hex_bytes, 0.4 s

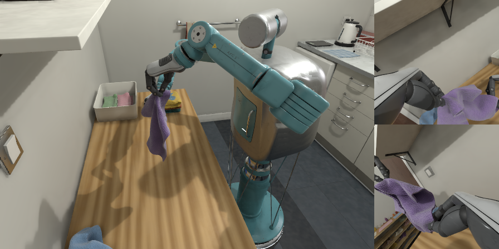R -106 482 788, 43 29 -85, -89 -1 -45, 0, tips 16 39 124, 22 49 125, 4 45 123. L -90 319 649, -16 97 21, 98 13 14, 0, tips 15 -38 125, 22 -51 126, 5 -40 121. Base. Camera 772, 0 56 83, 100 0 0

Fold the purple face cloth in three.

8D27D16E47784B57F4FFA80080080080080080080080080070187993581F96376FFFF800800800800800800800800800800800800
